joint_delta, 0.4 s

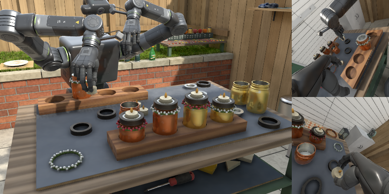R joints 145 36 -114 101 86 -96 102, 544 -225 1006, 2 -2 -100, 69 -72 3, 31, tips 15 22 124, 24 68 125, 6 68 125, -10 41 61, -21 40 55. L joints 135 40 -71 121 106 -82 48, 361 52 1078, 1 -1 -100, -75 66 -1, 75, tips 15 -2 124, 24 -91 125, 6 -92 125, -10 -41 66, -21 -39 60. Torso joints 152. Base. Camera 1336 -567 1290, -75 55 -36, 59 81 0

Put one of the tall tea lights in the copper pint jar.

R584593555666559508416485t500506499i499496500m500498500r500500500l500500500 L502499501498501498499499t500499500i500500500m500499500r500500500l500500500 T499 B500500500
